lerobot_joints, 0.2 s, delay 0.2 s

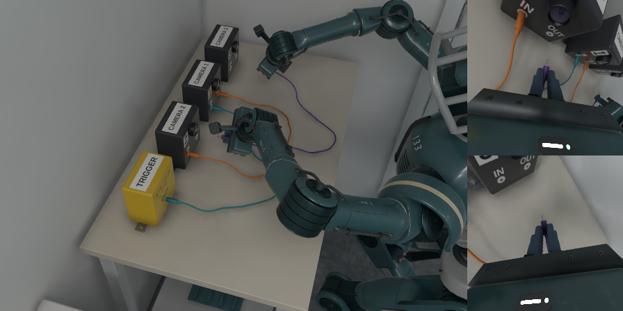R joints 118 5 -120 66 -90 87 -123, 615 -117 73, 40 -46 -80, -14 -89 44, 10. L joints -41 134 44 110 93 -39 92, 550 196 69, 61 -24 -76, 33 -79 52, 10. Torso joints 216. Base. Camera 21 942 996, 38 -56 -74, -82 -57 1
{"right_j1.pos": 118.0, "right_j2.pos": 5.2, "right_j3.pos": -119.6, "right_j4.pos": 65.9, "right_j5.pos": -90.1, "right_j6.pos": 87.2, "right_j7.pos": -123.4, "right_grip.pos": 9, "left_j1.pos": -41.4, "left_j2.pos": 133.7, "left_j3.pos": 43.6, "left_j4.pos": 109.7, "left_j5.pos": 92.8, "left_j6.pos": -38.8, "left_j7.pos": 91.5, "left_grip.pos": 9, "t1.pos": 216.4, "forward.pos": 0.0, "left.pos": 0.0, "turn_left.pos": 0.0}

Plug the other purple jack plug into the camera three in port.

{"right_j1.pos": 114.0, "right_j2.pos": 4.5, "right_j3.pos": -120.5, "right_j4.pos": 63.9, "right_j5.pos": -98.3, "right_j6.pos": 73.6, "right_j7.pos": -143.8, "right_grip.pos": 0, "left_j1.pos": -50.0, "left_j2.pos": 134.8, "left_j3.pos": 46.0, "left_j4.pos": 100.6, "left_j5.pos": 98.8, "left_j6.pos": -33.1, "left_j7.pos": 78.2, "left_grip.pos": 0, "t1.pos": 216.5, "forward.pos": 0.0, "left.pos": 0.0, "turn_left.pos": 0.0}
